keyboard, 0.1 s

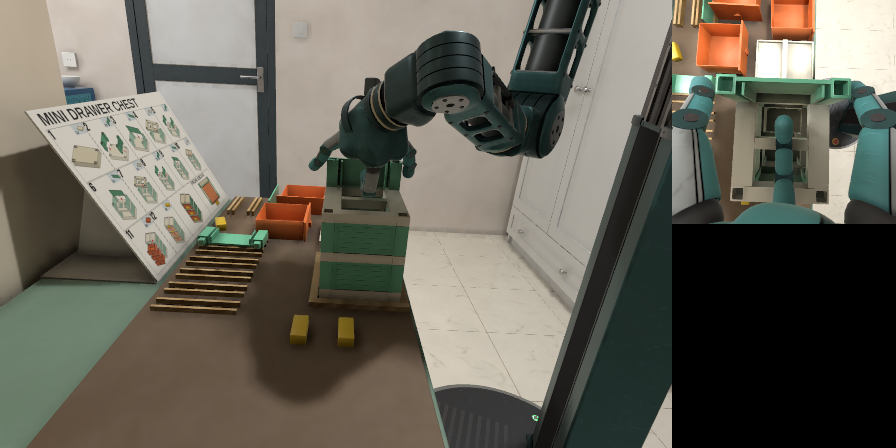R 54 179 593, -1 84 55, 87 27 -41, 109, tips 0 -93 150, 71 41 153, 11 -7 130. Base. Camera 345, 2 38 93, 100 -5 0

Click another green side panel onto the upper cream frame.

> d1 r10 w1 x1
